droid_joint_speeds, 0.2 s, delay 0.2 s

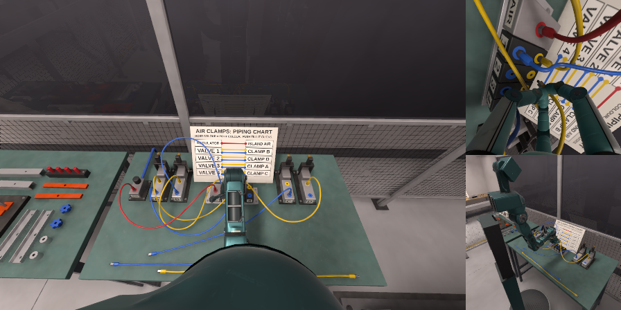R joints -14 12 94 2 -104 6, 537 117 112, 67 14 -73, 73 9 68, 0, tips 0 0 147, 10 6 150, -10 6 151. Torso joints 830. Base. Head 13 51. Camera 103 18 869, 61 14 -78, 22 -97 0

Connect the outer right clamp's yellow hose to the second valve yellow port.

[-0.01, -0.01, 0.02, 0.00, 0.00, 0.01, 0.77, 0.000, 0.000, 0.000, 0.000, 0.000, 0.000, 0.000, 0.000, 0.000, 0.000, 0.000, 0.000, 0.00, 0.00, 0.00]
